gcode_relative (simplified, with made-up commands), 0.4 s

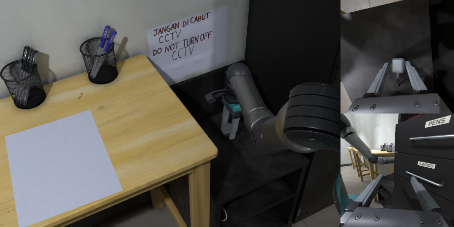R 403 -120 306, -2 100 -7, 100 1 -4, 80. L 405 404 35, -5 8 -100, 77 63 1, 48. Camera -511 228 994, 67 28 -69, 33 -94 -6

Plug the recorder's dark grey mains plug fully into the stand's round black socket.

T1 G91 G1 X0.0 Y0.1 Z0.0
T2 G91 G1 X-2.1 Y3.0 Z1.7 A-15.1 B-12.4 C1.2 S47.8
